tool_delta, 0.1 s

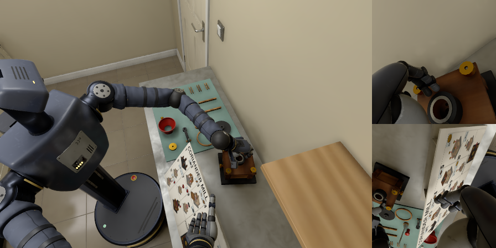R 26 645 146, 17 24 96, -10 97 -23, 96, tips 15 -12 123, 21 106 124, 4 106 125, -13 107 122, -28 104 102. L 188 887 426, 0 100 3, -96 1 -27, 49, tips 15 -14 125, 24 -78 125, 6 -79 125, -10 -41 62, -21 -39 57. Base. Camera 1019, -6 82 57, 100 7 0

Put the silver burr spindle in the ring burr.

R500500500t500500500r500500500 L500500496500500500499t500500500i500500500m500500500r500500502l501500502 B500500500
